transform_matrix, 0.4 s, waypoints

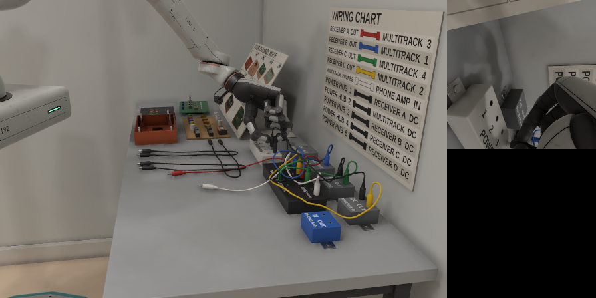R 663 377 54, 27 -66 -70, 93 37 2, 0, tips 23 53 155, 26 79 157, 9 64 89, -15 61 79, -31 59 72. Base. Camera 758 -702 422, -20 92 -34, 98 21 0
matrix: -0.247 0.929 0.275 0.663 0.658 0.369 -0.656 0.377 -0.711 0.019 -0.703 0.054; gripper: 0.000; thumb: 0.023 0.053 0.155; index: 0.026 0.079 0.157; middle: 0.009 0.064 0.089; ring: -0.015 0.061 0.079; little: -0.031 0.059 0.072
base: 0.000 0.000 0.000

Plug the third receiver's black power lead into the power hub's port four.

matrix: -0.249 0.930 0.271 0.658 0.658 0.368 -0.657 0.376 -0.711 0.015 -0.703 0.041; thumb: 0.029 0.083 0.137; index: 0.033 0.050 0.136; ring: -0.014 0.061 0.079
